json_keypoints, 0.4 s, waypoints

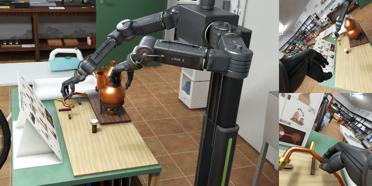R 644 -290 86, 11 12 -99, 89 -45 5, 9, tips 13 27 104, 17 49 105, 4 48 105, -10 47 102, -23 45 92. L 513 265 360, 5 -8 -100, -57 82 -9, 22, tips 13 -22 104, 18 -57 105, 3 -57 105, -11 -57 102, -23 -59 92. Base. Camera 870 1462 856, -31 -87 -39, -95 31 6
{"right": {"points": [630.4, -304.5, 204.6, 631.3, -283.9, 85.5, 657.1, -297.1, 86.9], "thumb": [13.4, 27.0, 104.5], "index": [17.3, 48.8, 105.1], "middle": [3.7, 48.3, 104.6], "ring": [-10.3, 47.0, 102.3], "little": [-23.2, 45.2, 92.2]}, "left": {"points": [507.0, 274.1, 479.1, 501.5, 282.0, 357.7, 525.1, 247.7, 361.6], "thumb": [12.6, -22.4, 104.2], "index": [17.7, -56.7, 105.4], "middle": [3.0, -56.9, 105.1], "ring": [-10.6, -56.9, 102.0], "little": [-23.3, -58.7, 92.2]}, "base": [0.0, 0.0, 0.000]}

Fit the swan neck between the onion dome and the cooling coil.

{"right": {"points": [597.0, -307.9, 265.4, 636.6, -288.3, 153.4, 653.4, -297.2, 159.5], "thumb": [14.3, 47.6, 96.7], "index": [16.7, 37.5, 101.2], "middle": [4.1, 44.2, 103.3], "ring": [-10.4, 43.6, 101.0]}, "left": {"points": [506.7, 273.8, 479.3, 501.2, 281.8, 357.9, 524.9, 247.5, 361.8], "thumb": [12.5, -22.3, 104.2], "little": [-23.3, -58.8, 92.2]}, "base": [0.0, -0.1, 0.000]}
